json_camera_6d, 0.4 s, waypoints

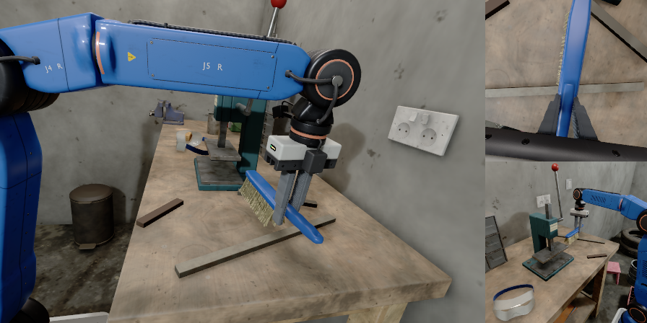R 87 112 504, -16 90 40, 91 -2 41, 22. Camera 321, 13 -94 -32
{"arm": {"position": [0.087, 0.112, 0.504], "rotation": [-0.383, -0.430, 0.817, 0.910, -0.024, 0.414], "gripper": 0.022}}

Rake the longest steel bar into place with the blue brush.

{"arm": {"position": [0.074, 0.112, 0.504], "rotation": [-0.529, -0.447, 0.721, 0.827, -0.080, 0.557], "gripper": 0.000}}
